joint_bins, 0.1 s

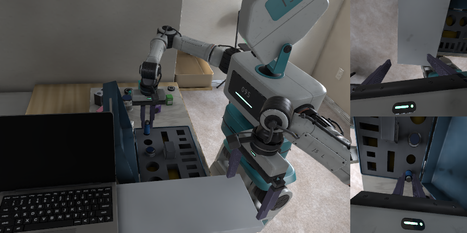R joints 98 52 -97 113 -86 88 -18, 420 -225 964, 0 0 -100, 98 -22 -1, 23. L joints 128 68 -96 114 116 -111 50, 350 320 1147, 0 0 -100, 0 -100 0, 128. Torso joints 385. Base. Camera 770 664 1749, -38 -70 -61, -91 40 10

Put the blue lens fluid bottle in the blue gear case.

127 128 128 129 127 127 128 1 128 128 128 128 128 128 128 255 128 128 128 128
